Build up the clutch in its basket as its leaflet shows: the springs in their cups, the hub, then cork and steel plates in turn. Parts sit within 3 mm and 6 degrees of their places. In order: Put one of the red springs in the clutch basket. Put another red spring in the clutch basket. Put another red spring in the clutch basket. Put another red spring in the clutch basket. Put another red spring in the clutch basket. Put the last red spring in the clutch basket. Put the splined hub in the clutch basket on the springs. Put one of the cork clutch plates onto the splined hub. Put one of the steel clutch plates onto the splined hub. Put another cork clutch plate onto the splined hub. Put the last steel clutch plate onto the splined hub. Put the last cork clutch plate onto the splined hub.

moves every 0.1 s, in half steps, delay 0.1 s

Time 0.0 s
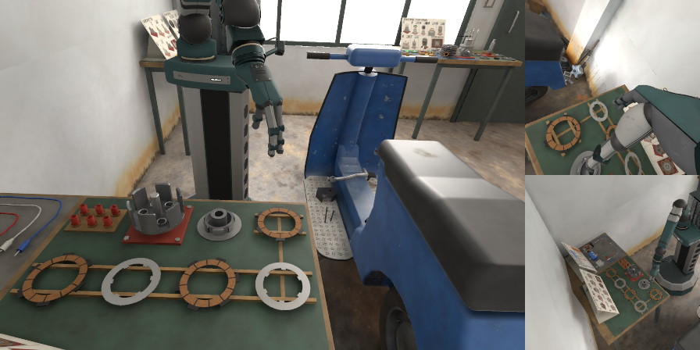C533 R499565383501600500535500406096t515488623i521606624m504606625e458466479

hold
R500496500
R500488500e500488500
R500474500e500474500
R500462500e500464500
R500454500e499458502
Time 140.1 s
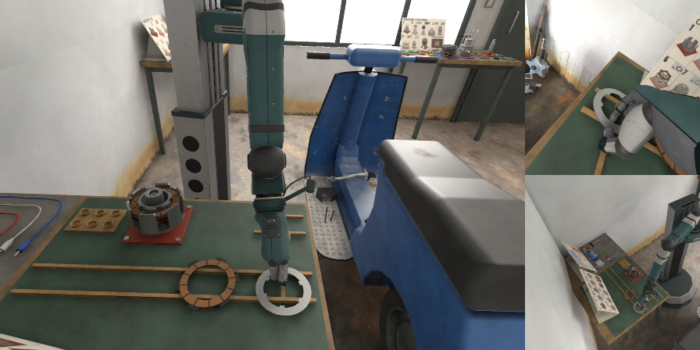C533 R510625345519598498489500401006t517528607i519555608m507543571e494497418

R500498500m500500497
Rm500500497
R500492500
R500482500m500500497
R500472500
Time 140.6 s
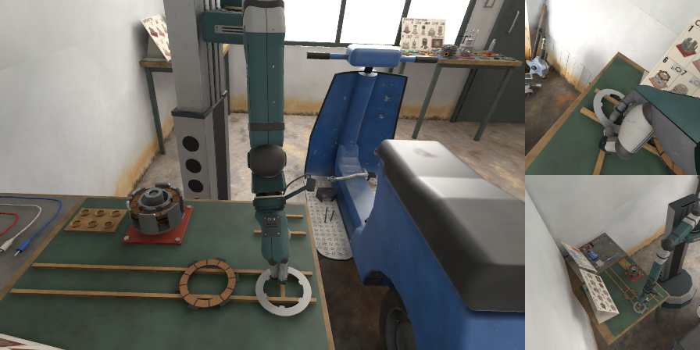C533 R510623345519598498489500401006t517529607i518556609m507544566e494495418

R500470500
R500480500t500500499i502494496m500501498
Rt499499499i501495496m500501500
hold
Rm500500503
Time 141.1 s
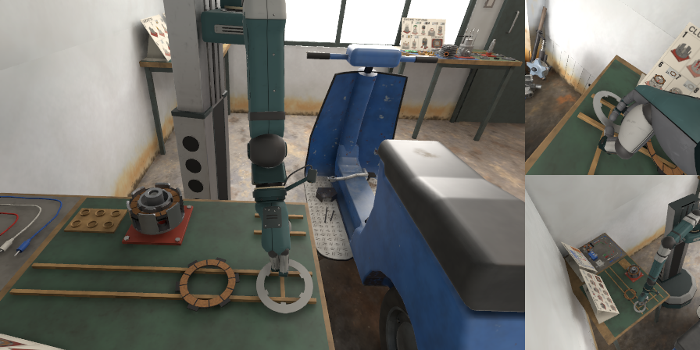C533 R510619345519598498489500401006t517528606i519556609m507544564e494491418

hold
hold
R500482500
R500460500m500500501
R500438500
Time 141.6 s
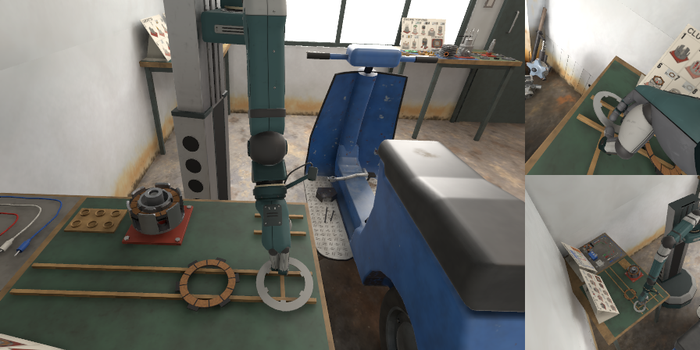C533 R510615345519598498489500401007t517528605i519555608m507544567e494487418

R500424500
R499416502
R492418504
R464438511502506501500
R436462522500510500500
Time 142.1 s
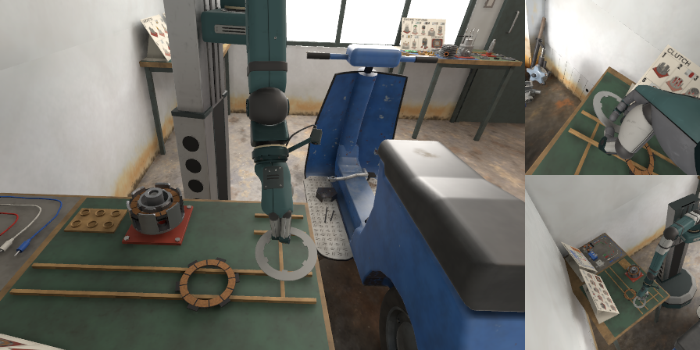C533 R506595346518598497487500401007t517528605i519555608m507544567e492468421

R420482530499512502500
R413494535500512503500
R413500539500512503500
R413500542498512503500
R413500545498514503500
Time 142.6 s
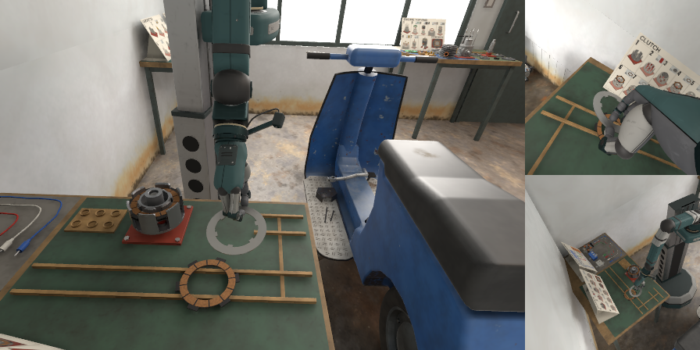C533 R483592356516599494475498403007t517528605i519555608m507544567e480461423

R417500547500514503500
R417498550500514503500
R419498554499514504500
R422500559499514504500
R424500560500514503500
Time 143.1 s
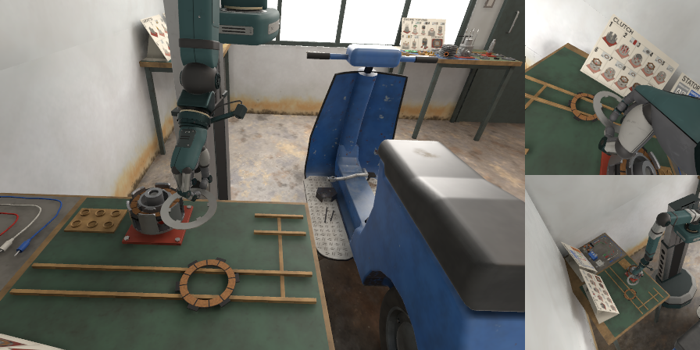C533 R462592370512599491462496407007t517528605i519555608m507544567e467457427

R427500563500516503500
R429502567500516503500
R434504568499514504500
R443510562499512504500
R464520541500508503500
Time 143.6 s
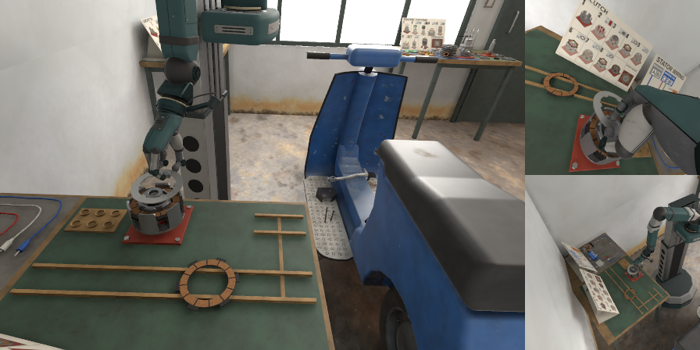C533 R444593387508599489450494413007t517528605i519555608m507544567e455456431

R485528516
R495520504
R497506500
hold
R499500502
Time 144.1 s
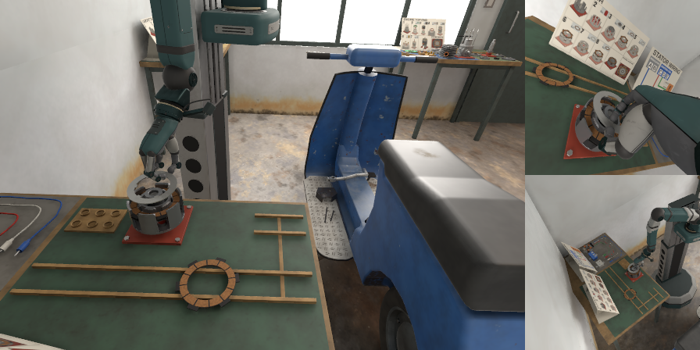C533 R442597389507599489449495414007t517528605i519555608m507544567e453459430

hold
Rt500500501i501495497
hold
hold
hold
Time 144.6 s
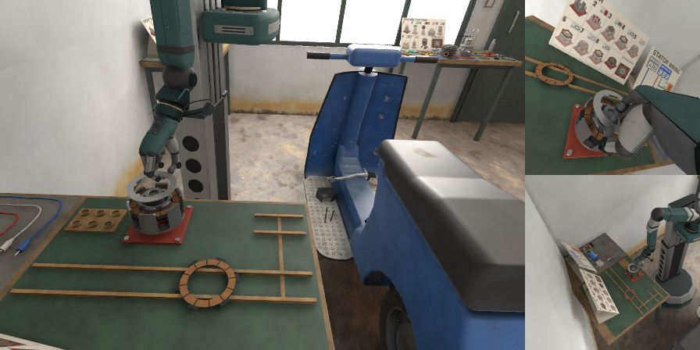C533 R442597390507599489449495414007t517528606i519555608m507544567e453459430

hold
R503500500
hold
hold
hold
R498504499504502498500
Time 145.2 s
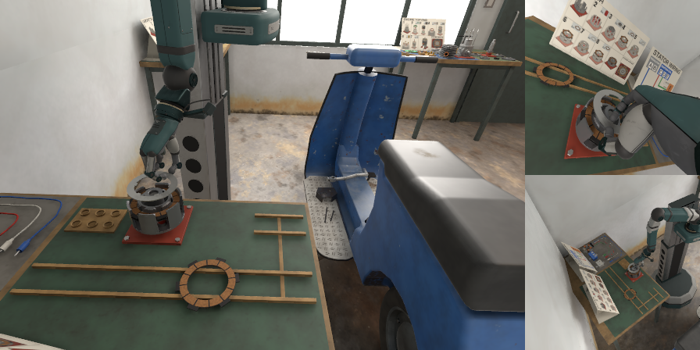C533 R442597389507599489449495414007t517528606i519555608m507544567e453459430

R497508498508502496500
R497512498510500497500
R498512499508500496500
R499514502
R497512500503500500500
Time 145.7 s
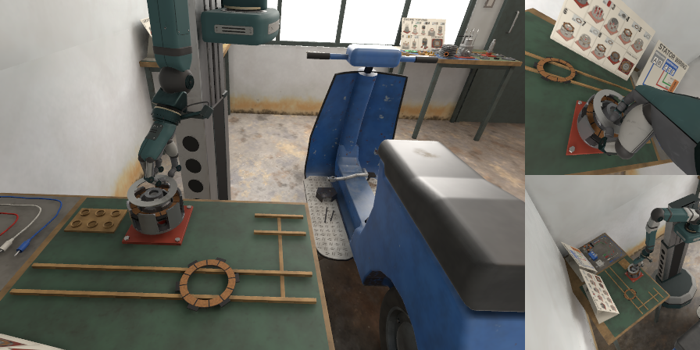C533 R442600389511599496448502414007t517528606i519555608m507544567e452461429

R500508500
R500502500
hold
hold
Ri501497498
Ri500499499
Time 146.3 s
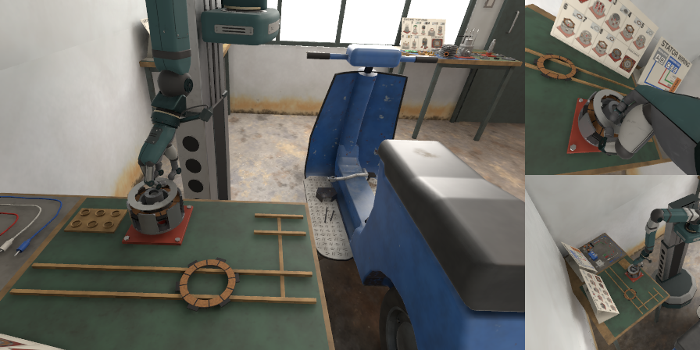C533 R442602389511599497448503414007t517528606i519555608m507544567e452462429

Rt500499500i500501500
Rt500496501i500503500
Rt499494501i499505500
Rt499495500i498513499m500500502
Rt500501499i498513498m500499505
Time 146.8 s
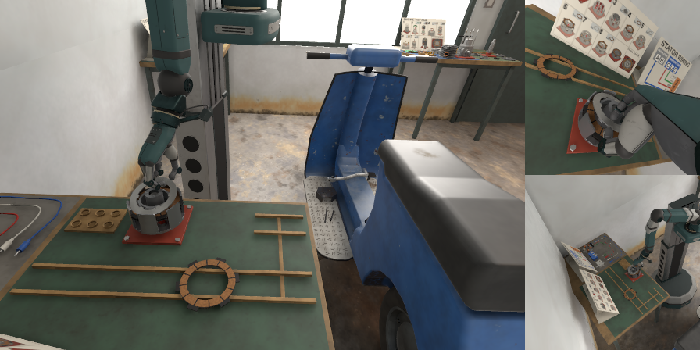C533 R441602389511599497448503414012t517524607i519558609m507544568e452462429

Rt501504500i499508499m500499505
Rt501504500i500501500m500500504
hold
Ri500498500
hold
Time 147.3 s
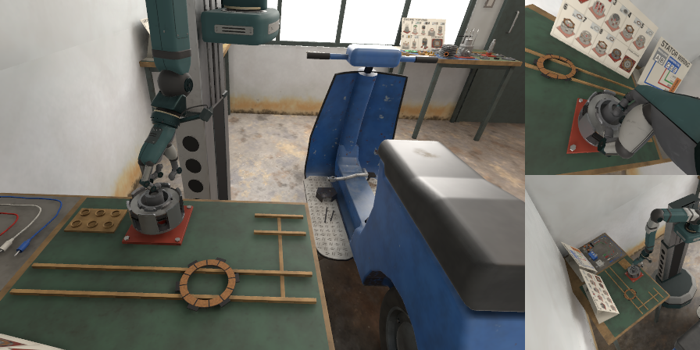C533 R441602389511599497448503414014t517526607i517568607m507544574e452462429

Ri500499500m499500501
hold
R500490500
R500476500
R502462501
R500456500
R500462500
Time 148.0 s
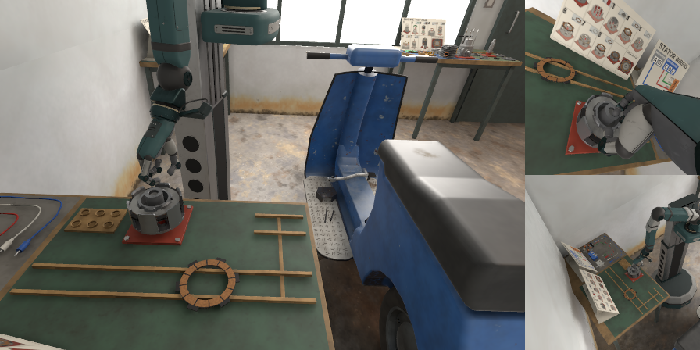C533 R442596389511599497448503414014t517526607i517567608m506544574e453455432

R500474500
R502486501
hold
hold
hold
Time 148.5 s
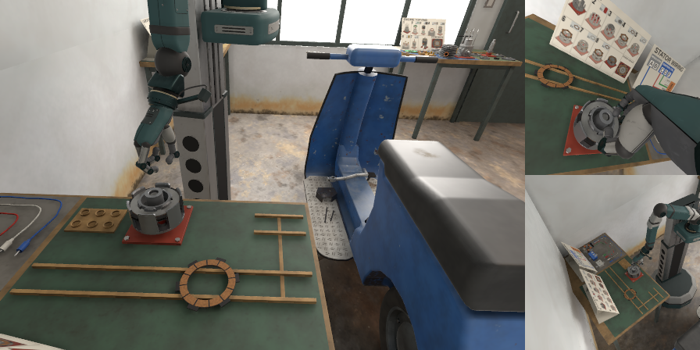C533 R442591389511599497448503414014t517526607i517567608m506544574e454452433

hold
R509502484498498499500t500498500i500502500
R519502465498496499500
R534502445497492498500
R549502429497490498500
R559502422497488498500
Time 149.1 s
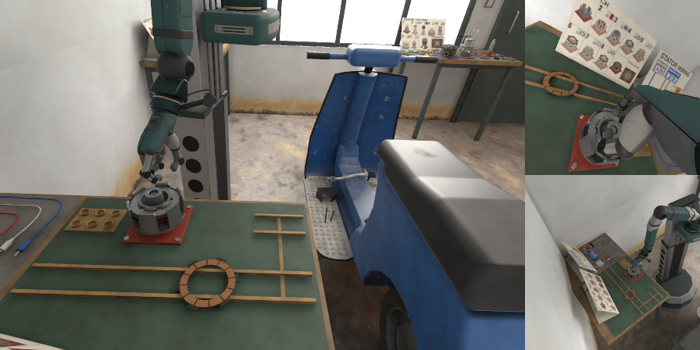C533 R449591378512599496453502412017t517525607i517569608m506544574e460454430

R565502421497488498500
R569502422495488496500
R574504426496490495500
R576510430496490495500
R573522437495490496500
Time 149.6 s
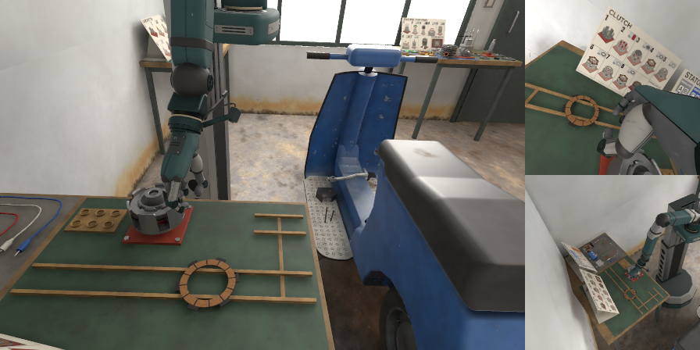C533 R468593357517598495463501407017t517525607i517569608m506544574e471461424

R554552455497492498500
R534580475498496499500
R516594489498498499500
R504590498
R500568503
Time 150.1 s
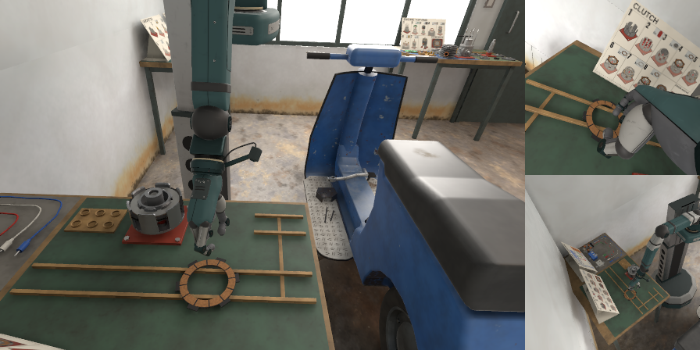C533 R476613350518598495467501405017t517525607i517569608m506544574e476482418

R499546504
R499522502
hold
hold
R499500502
hold
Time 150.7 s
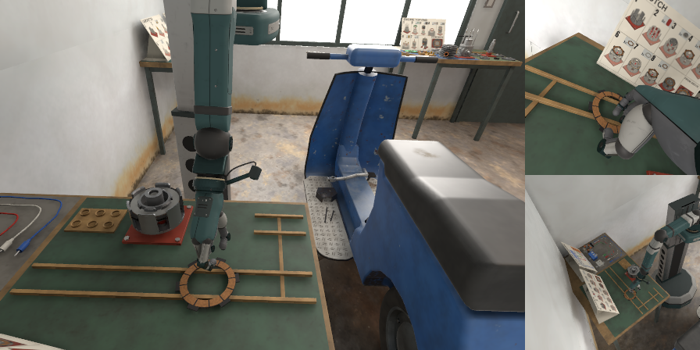C533 R476619351518598494467500406017t517525607i517569608m506544574e476487418

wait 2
R500512503
R502522504
R500524503499498502500
R500520503
R502514507500500500500
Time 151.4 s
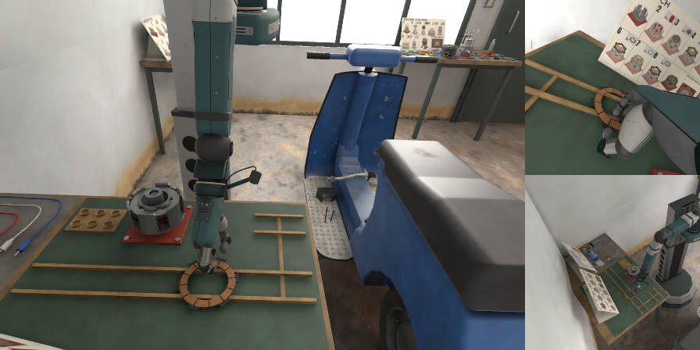C533 R476624351517598494468500405017t517525607i517569608m506544574e476492417

R506508512
R507504518
R507502518
R504504508
R500506500
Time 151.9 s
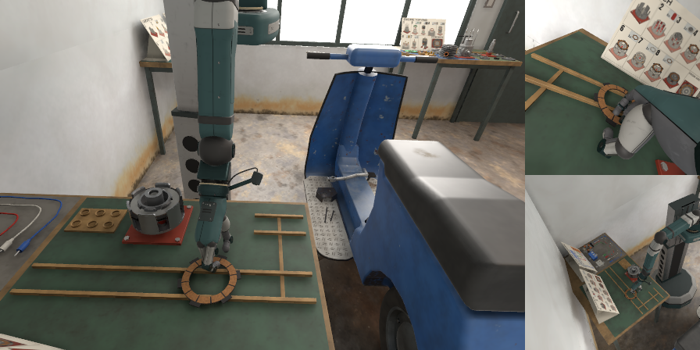C533 R477625355518598494468500405017t517525607i517570608m506544574e476492417

R500504497
R498504499
Ri499502501
R500504500t500505500i500496501
hold
Ri500496501
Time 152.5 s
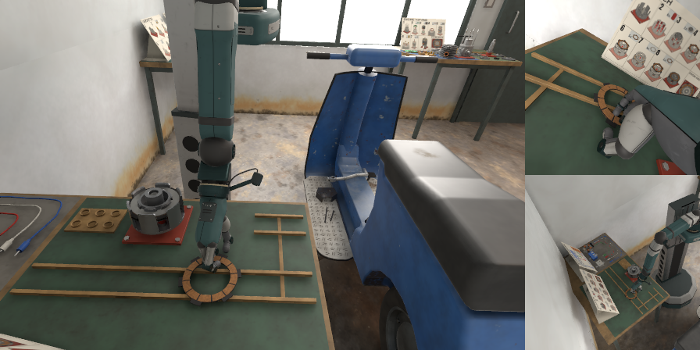C533 R477625354518598493468499405014t517527607i517567607m506544574e476492417

Rt500503500i500496501
Ri500495501
Rt500502500i500498500
Rt500498499
Rt501501498i501497498m500500498
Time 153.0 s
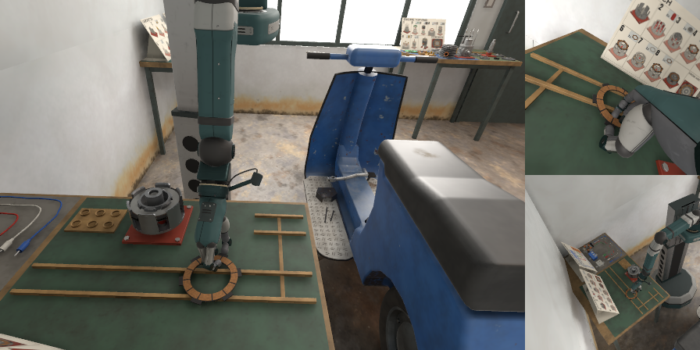C533 R477625354518598493468499405008t517530607i518563608m506544574e476492417

Rt501504497i501495497m501500497
Ri501494498
Rt500505499i501494498m500500497
Rm500500497
Rt500505499i501494498m500500497
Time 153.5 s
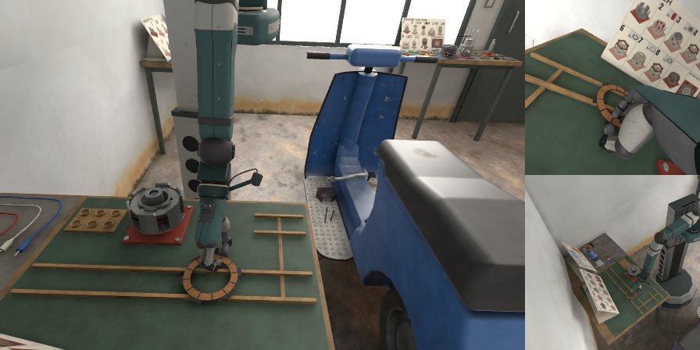C533 R477625354518598493468499405007t518531605i518562607m507544571e476492417

Rt500506498i501494498m500500497
Rm500500497
hold
Ri501493498m500500497
hold
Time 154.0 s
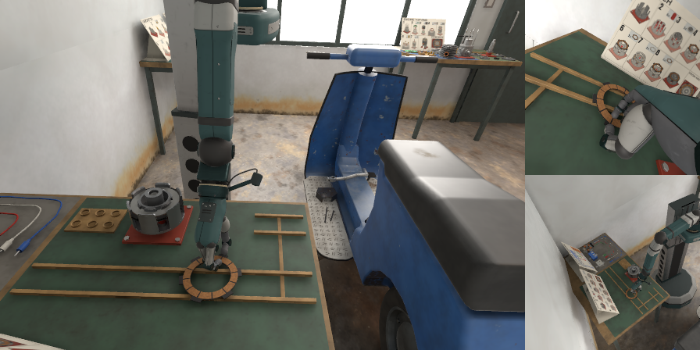C533 R477625354518598493468499405006t518531606i518562607m506544566e476492417

hold
Rm500501498
R503502502
R503500502
R502500501
R502494501
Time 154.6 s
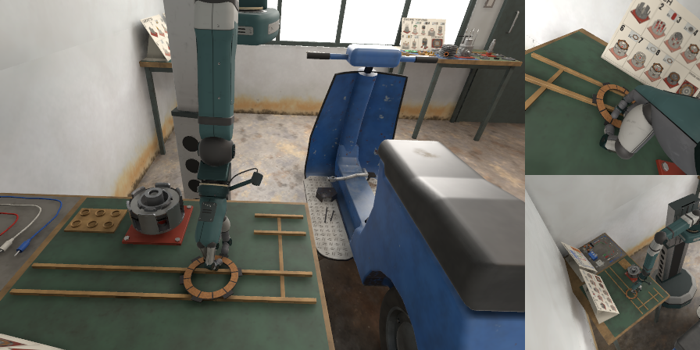C533 R477625354518598494468500405007t518531607i518561608m506545563e476492417

R500488500
R500482500
R500476500
R500474500
R501476498
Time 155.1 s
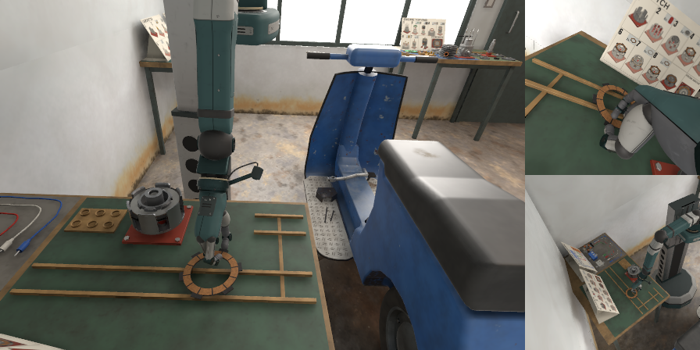C533 R477620354518598494468500405007t518531607i518561608m506545563e476487418

R500486500
hold
hold
hold
hold
R500482500
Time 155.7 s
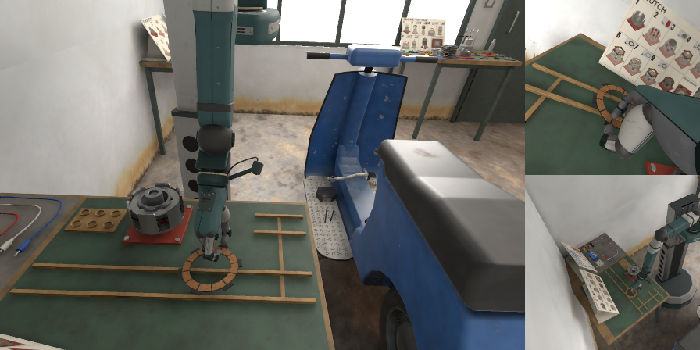C533 R477619354518598494468500405007t518531607i518561608m506545563e476485418

R500462500
R500440500
R500424500
R499416502
R494420508
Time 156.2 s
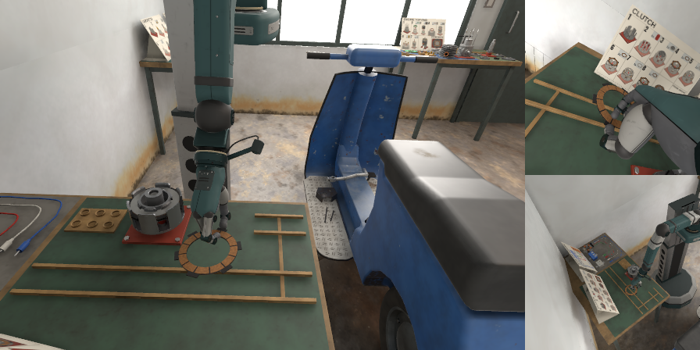C533 R477602354518598494468500405007t518531607i518561608m506545563e476470421

R472440524502504501500
R449462544502508501500
R435482556503510502500
R433494562503510502500
R435500566503512502500
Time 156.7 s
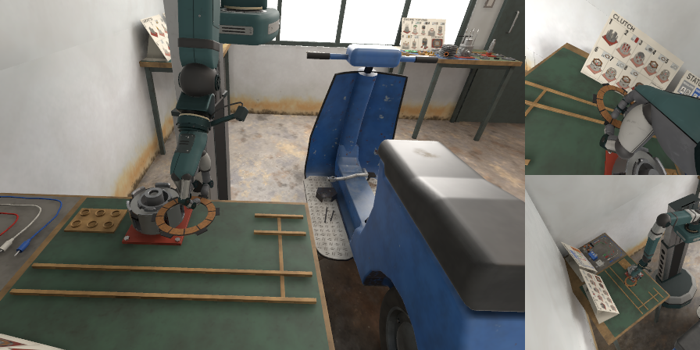C533 R464592366516599494461501408007t518531607i518561608m506545563e469458426

R434500570503512502500
R437500573503512502500
R440500575503512502500
R446504575503512502500
R454510568503510502500
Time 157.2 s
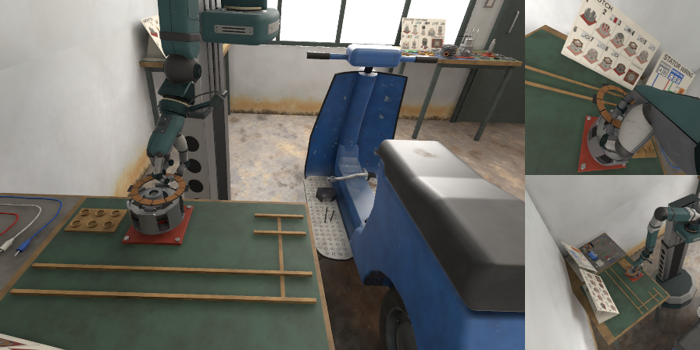C533 R448592386513599495450502413007t518531607i518561608m506545563e458454431

R469520544503506502500
R485528519
R496520505
hold
hold
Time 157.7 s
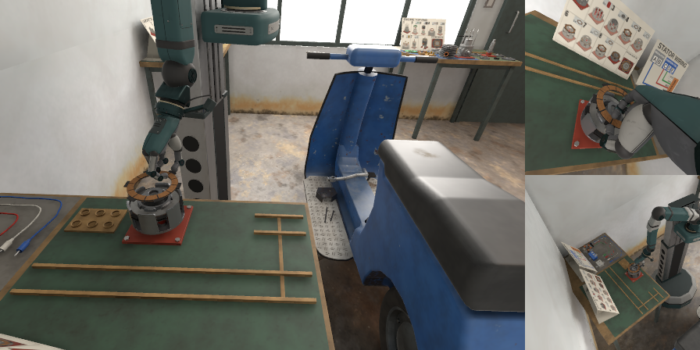C533 R444597392512599496448503415007t518531607i518561608m506545563e454457431

hold
hold
hold
hold
R497510500
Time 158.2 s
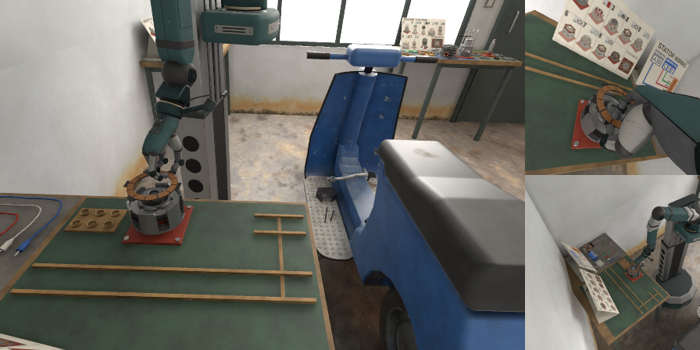C533 R444597392512599496448503415007t518531607i518561608m506545563e454457431

R496520499
R497522498
R498518499499500502500
R500508500
hold
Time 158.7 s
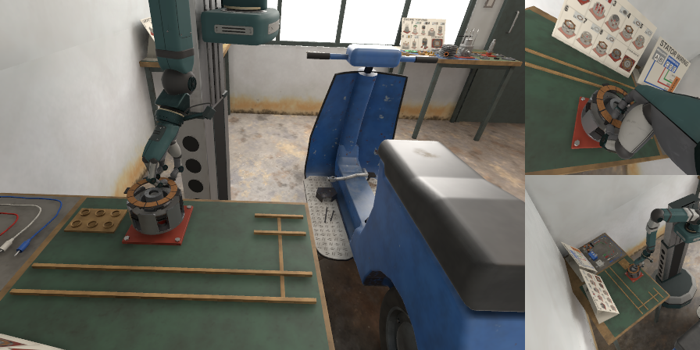C533 R443602392511599496448502415007t518531607i518561608m506545563e453462429

hold
Rt500503499i500496498
R500500500t500500501i500499500
Rt500498500i500502500
Rt500495501i500504500
Rt499493501i499507499m500499503
